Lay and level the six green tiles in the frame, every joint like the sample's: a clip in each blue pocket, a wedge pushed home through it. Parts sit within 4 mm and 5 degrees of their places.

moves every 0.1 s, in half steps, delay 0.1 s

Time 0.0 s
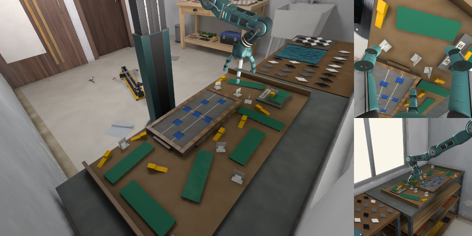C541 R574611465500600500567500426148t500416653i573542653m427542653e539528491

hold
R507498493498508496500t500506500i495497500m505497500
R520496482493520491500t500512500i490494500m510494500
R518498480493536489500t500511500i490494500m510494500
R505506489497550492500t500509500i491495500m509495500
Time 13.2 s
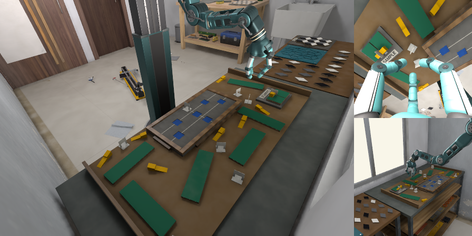C541 R583600439500600500409500542033t500475653i521512652m479512653e523545495

R500504500
R500516500e500516500
R500534500e500534500
R500550500e500546500
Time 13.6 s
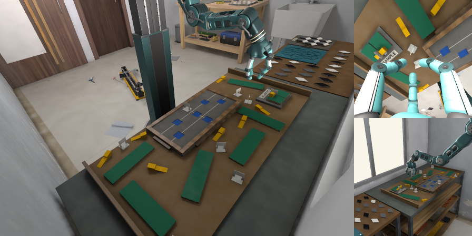C541 R583602439500600500409500542033t500475653i521512652m479512653e523546495

R500556500e500546500
R500552500e500544500
R500544500e500544500
R500540500e500544500
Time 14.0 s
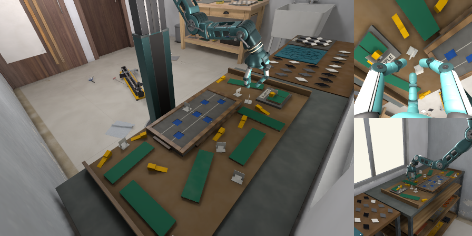C541 R583613439500600500409500542033t500475653i521512652m479512653e523555495

R500534500e500544500
R500522500e500534500
hold
hold
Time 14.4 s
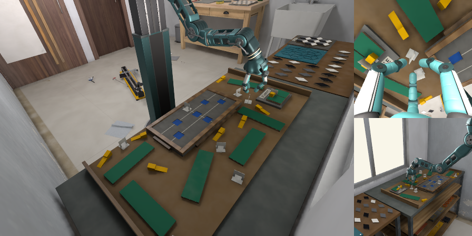C541 R583619439500600500409500542033t500475653i521512652m479512653e523564495

hold
hold
hold
hold
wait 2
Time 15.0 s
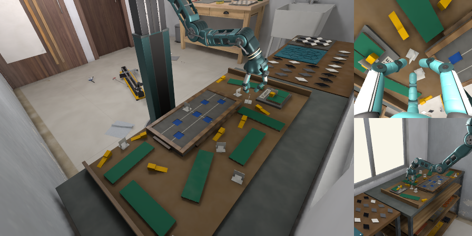C541 R583619439500600500409500542033t500475653i521512652m479512653e523564495

R498514500t500506500i496498501m505497500
R498528498500498498500
R500538498t500507499i496498500m505497500
R500538498t500506500i495497500m505497500
R500536500t500506500i495497500m505497500
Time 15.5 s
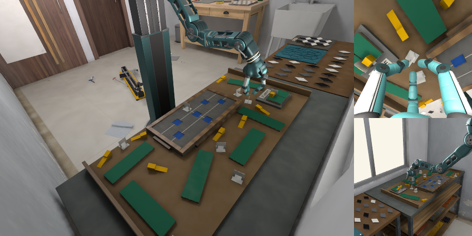C541 R583623439501600500409501541024t500481653i519511653m482510653e522564495

R500530500500500500500t500505500i495497500m505497500
R502518500t500506499i494497499m505497499
Rt500506500i494497500m505497500
Rt500505500i495497500m505497500
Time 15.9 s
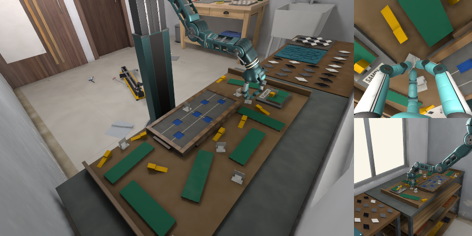C541 R583630439500600500409500541009t500489653i512507653m489507653e523563495

Rt500499500i495497500m500500499
Rt500499499i493496499m500500499
Rt500506497i495497497m506497497
Rt500511495i493496494m510494495
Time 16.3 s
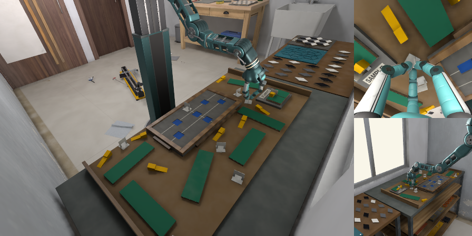C541 R583630439500600500409500541005t500489653i508505654m490506653e523563495

Rt500514494i491494493m513493493
Rm511493494
Rt500511495i491494494m510494494
R498496500i491494495m509494495
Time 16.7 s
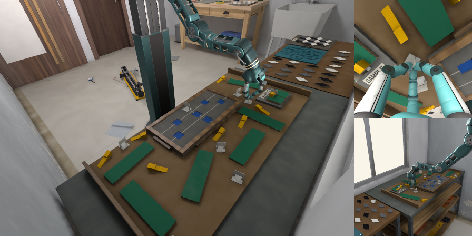C541 R583630439500600500409500541001t500491653i507504652m493504652e523563495

R498474500t500510495i493494495m508494495
R494450499500504500500t500509496i494495496m507494496
R477424490498508500500i494495496m507494496
R452420480496510500500i495495496m506494496
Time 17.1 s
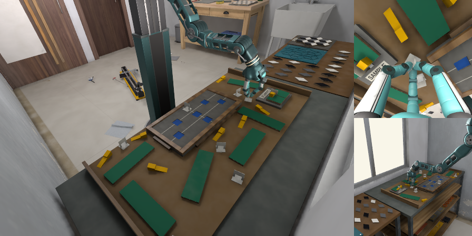C541 R583625439501600500409501542001t500490653i507504652m493504652e522564495

R417444468496510500500i495495497m506494496
R389476456496510500500t500509496i495495497m506494496
R377498451496512500500i496495497m506494496
R377502449496512500500i496494497m505494496
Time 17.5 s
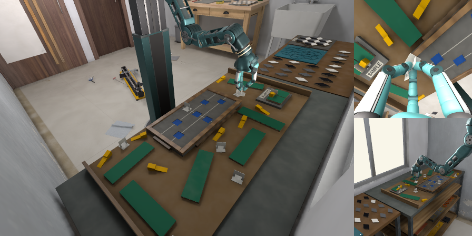C541 R567613433501600497412502548001t500490653i508504653m492504652e514569496

R377502451496512500500i496494497m505494497
R377500451496512500500i496494497m505494497
R377502453496512500500i496494497m505494496
R377500451496510500500i497494497m505494496
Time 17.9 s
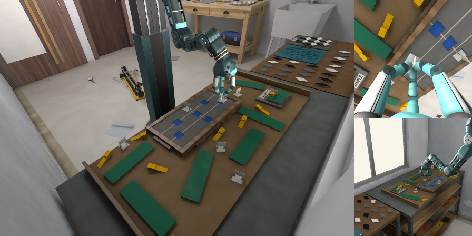C541 R542613422501600494417504555002t500490653i508504653m492504653e502572495

R377502451496510498500i497494497m505494496
R377502449494512499500i497494498m505494497
R377500451494512501500i497494498m505494497
R381502453496512500500i497495497m505494496
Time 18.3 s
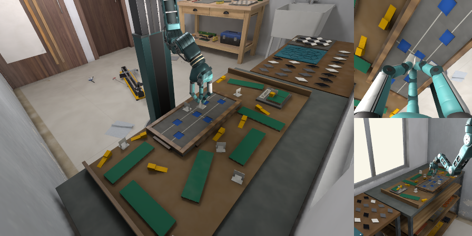C541 R517614412502600490421507561002t500490653i508504653m492504652e492572492

R394518458496510500500i497495497m505493496
R412538464496510498500i497495497m505493496
R446550479496508500500i497495498m505494497
R477550492i497495498m505494497
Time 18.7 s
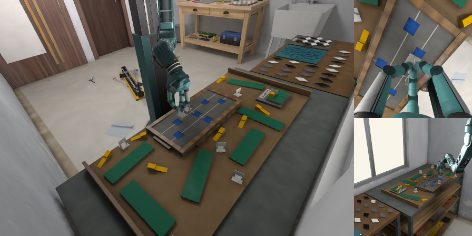C541 R497616404501599488426509566002t500490653i508505653m492504652e483569488

R498534500498502500500t500508496i493496496m507496496
hold
hold
hold
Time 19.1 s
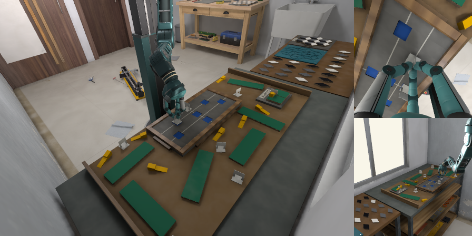C541 R492624402501599486428510569001t500490653i508504653m493504652e482570488

hold
hold
hold
R500504504495500494500
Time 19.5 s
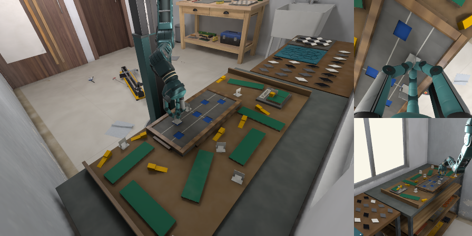C541 R492624402501599486428511569001t500490653i507504653m493504652e482570488

R499506506491498491500
R497506508
R499504506
R501504508
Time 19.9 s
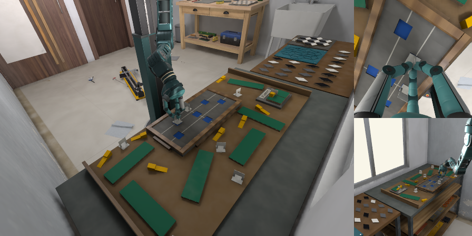C541 R492625403505598482428516568001t500490653i507504653m493504652e481571491

R501504506
R500506502508500499500
R500506498516500501500
R499508492520500500500
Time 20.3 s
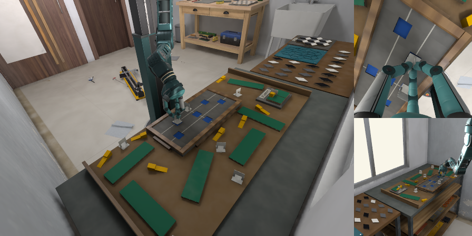C541 R492626404506599485428515568001t500490653i507504652m493504652e481571491

R501510490520500500500
R501508494514500501500
hold
hold
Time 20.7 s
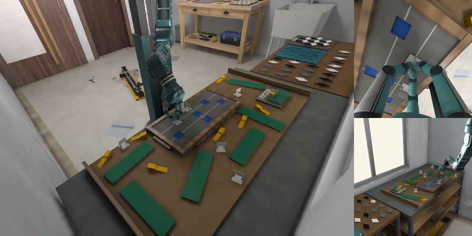C541 R492626402505600495428507569001t500490653i507504652m493504652e481566483

hold
R500500500
hold
hold
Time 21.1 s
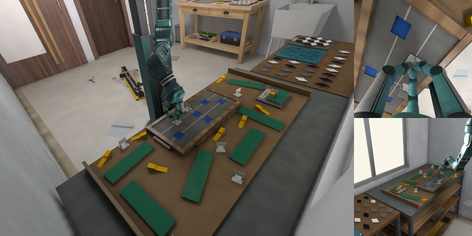C541 R492626402505600496428507569001t500490653i507504652m493504652e481565483

hold
Rt500507497i494497497m506497497
R502502500t500503499i498499499m502499499
R502504502t500499500i501500500m499500500
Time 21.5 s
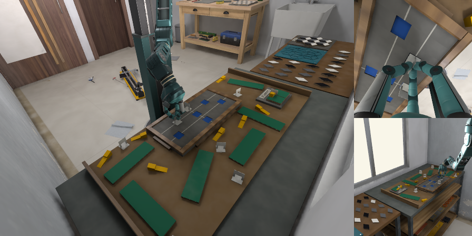C541 R492626402505600496428507569001t500490654i507504653m493504652e481565483

hold
Rt500498500i502501500m498501500
Rt500498499i502501500m497501500
Rt500496499i504503500m495503500
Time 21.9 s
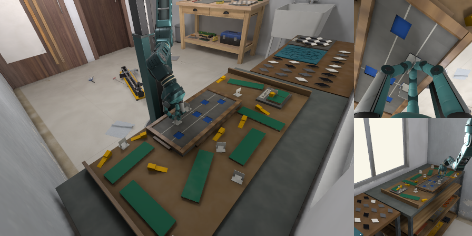C541 R492627402505600496428507569004t500488654i509505653m492505652e481566483

Rt500491499i509505500m491505500
Rt500489500i511506500m489506501
Rt500492500
Rm495503500
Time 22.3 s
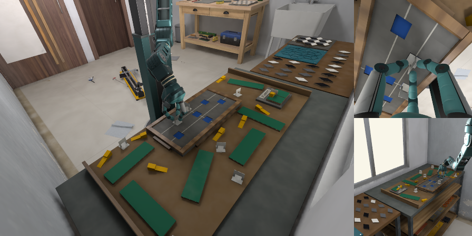C541 R492627402505600496428507569026t500478653i518510652m482510652e481566483

hold
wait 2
R500498500
R500492500
R500486500
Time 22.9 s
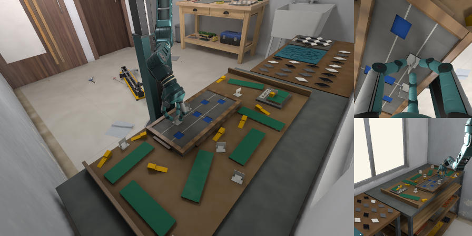C541 R492627402505600496428507569032t500476653i521512653m479512652e481566483

R498478500
R500472502
R511472511500496500500
R526478526502490500500
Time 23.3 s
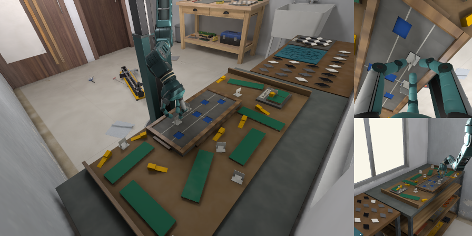C541 R492622402505600495428507569032t500476653i521512653m479512652e481566483

R551488548502482502500
R570494566502476504500
R586500580503470506500
R590500586503468506500
